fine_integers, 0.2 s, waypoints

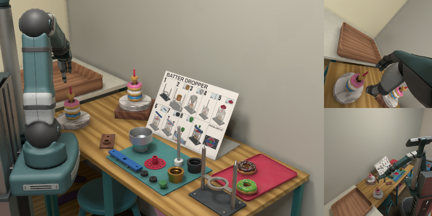R 60 556 266, 1 20 -98, 2 98 20, 59, tips 15 10 124, 21 84 125, 4 84 125. Base. Camera 383 -1345 971, 4 91 -42, 100 -5 -1
5995,55603,26621,388,31200,3230,5939,1506,951,12411,2108,8397,12517,399,8383,12532,0,0,0

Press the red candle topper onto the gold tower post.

done
